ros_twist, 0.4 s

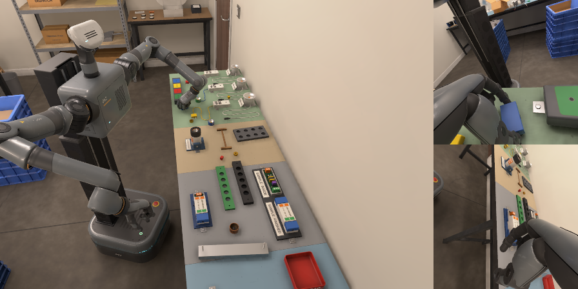R 445 -444 148, 30 -17 -94, 29 95 -8, 17, tips 17 23 123, 26 69 125, 6 44 75, -13 40 66. L 258 510 22, -21 22 -95, 59 81 6, 31, tips 16 -10 124, 26 -71 125, 6 -44 73, -13 -40 65. Base. Camera 844 -959 1050, -18 73 -65, 97 24 0

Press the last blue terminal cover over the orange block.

right_twist: {linear: {x: 0.000, y: 0.000, z: 0.000}, angular: {x: 0.00, y: 0.00, z: 0.00}}
right_gripper: {position: 0.017}
right_thumb: {thumb_x: 0.000, thumb_y: 0.000, thumb_z: 0.000}
right_index: {index_x: 0.000, index_y: 0.000, index_z: 0.000}
right_middle: {middle_x: 0.000, middle_y: 0.000, middle_z: 0.000}
right_ring: {ring_x: 0.000, ring_y: 0.000, ring_z: 0.000}
left_twist: {linear: {x: 0.000, y: 0.000, z: 0.000}, angular: {x: 0.00, y: 0.00, z: 0.00}}
left_gripper: {position: 0.016}
left_thumb: {thumb_x: 0.003, thumb_y: -0.012, thumb_z: 0.000}
left_index: {index_x: 0.000, index_y: 0.010, index_z: -0.001}
left_middle: {middle_x: 0.000, middle_y: 0.000, middle_z: -0.007}
left_ring: {ring_x: 0.000, ring_y: 0.000, ring_z: -0.007}
cmd_vel: {linear: {x: 0.000, y: 0.000}, angular: {z: 0.000}}
